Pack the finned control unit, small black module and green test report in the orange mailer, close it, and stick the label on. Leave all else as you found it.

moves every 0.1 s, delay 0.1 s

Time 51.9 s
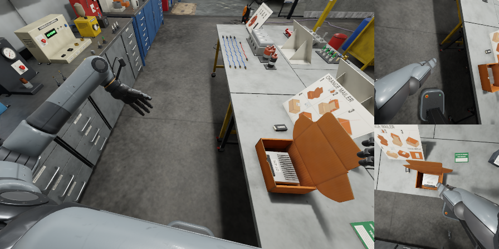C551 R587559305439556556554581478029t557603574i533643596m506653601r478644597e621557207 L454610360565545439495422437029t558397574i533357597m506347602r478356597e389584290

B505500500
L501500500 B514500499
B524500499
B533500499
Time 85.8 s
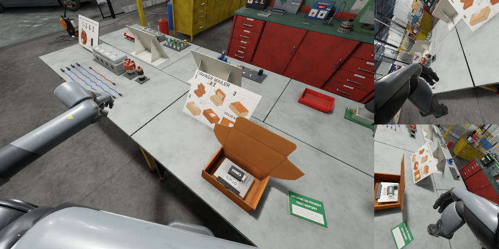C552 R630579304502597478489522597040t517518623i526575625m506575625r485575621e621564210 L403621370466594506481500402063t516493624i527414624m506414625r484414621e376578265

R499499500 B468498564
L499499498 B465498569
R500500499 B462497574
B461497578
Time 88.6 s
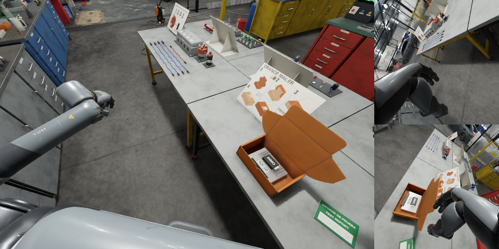C551 R630579304503597478489523597040t517518623i526575625m506575625r485575621e621565215 L404621370466594506481500402063t516493624i527414624m506414625r484414621e374577259

L501499499 B500499419
R501500499 B500499418
B499499416
B499499415
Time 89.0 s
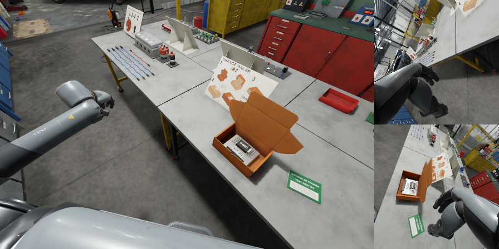C551 R630579303503597478489522597040t517518623i526575625m506575625r485575621e621565216 L404621370466594506481500402063t516493624i527414625m506414625r484414621e374577259

B499499416
B499499417
B499499420
B499499423
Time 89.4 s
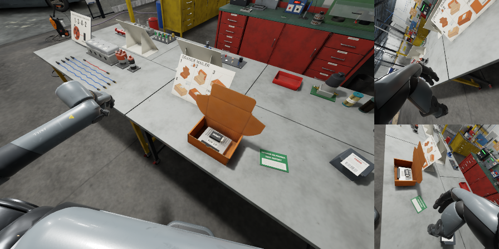C551 R630579303503597478489522597040t517518623i526575625m506575625r485575621e621565216 L404621370466594506481500402063t516493624i527414625m506414625r484414621e374577259

B499499427
B499499431
R499500500 B499499437
L499500499 B499499443
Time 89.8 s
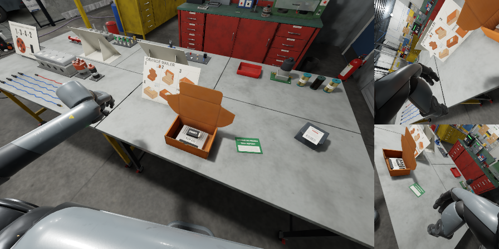C551 R630579303503597478489522597040t517518623i526575625m506575625r485575621e621565214 L404621370466594506481500402063t516493624i527414625m506414625r484414621e374577260

B499499449
R499499501 B499499457
B499498465
L499500500 B499498473
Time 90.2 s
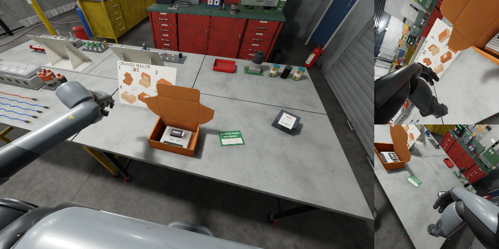C551 R630579304503597478489522597040t517518623i526575625m506575625r485575621e621565212 L404621370466594507481500402063t516493624i527414624m506414625r484414621e375577263

B499498480
L499500499 B499498488
R499500501 L498500499
hold
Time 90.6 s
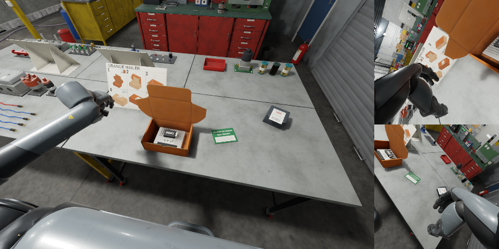C551 R630579304503597478489522597040t517518623i526575625m506575625r485575621e621565212 L404621370466594506481500402063t516493624i527414625m506414625r484414621e375577262

hold
hold
hold
hold
R500501500 L500501500 B500500500
